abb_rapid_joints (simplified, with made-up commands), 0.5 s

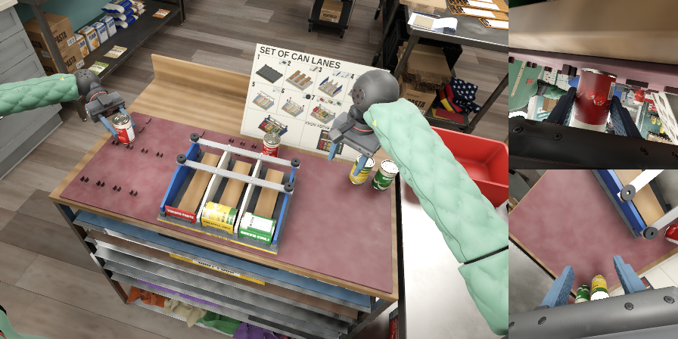R joints 107 48 -89 98 -76 102 64, 781 -259 195, 0 0 -100, 21 98 0, 62. L joints 91 74 -97 96 -20 82 -93, 684 416 50, -24 -91 -34, 97 -26 0, 52. Torso joints 528. Camera 190 -282 756, 60 27 -75, 48 -87 7
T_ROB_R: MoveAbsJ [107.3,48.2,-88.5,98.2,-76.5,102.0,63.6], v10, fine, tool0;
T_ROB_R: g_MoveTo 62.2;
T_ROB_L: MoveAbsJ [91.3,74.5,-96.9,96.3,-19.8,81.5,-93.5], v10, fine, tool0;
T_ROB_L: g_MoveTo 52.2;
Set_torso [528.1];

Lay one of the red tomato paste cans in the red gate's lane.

T_ROB_R: MoveAbsJ [107.3,48.2,-88.5,98.2,-76.4,102.0,63.6], v10, fine, tool0;
T_ROB_L: MoveAbsJ [95.7,75.1,-94.5,100.9,-25.3,78.9,-84.0], v150, fine, tool0;
T_ROB_L: g_MoveTo 42.4;
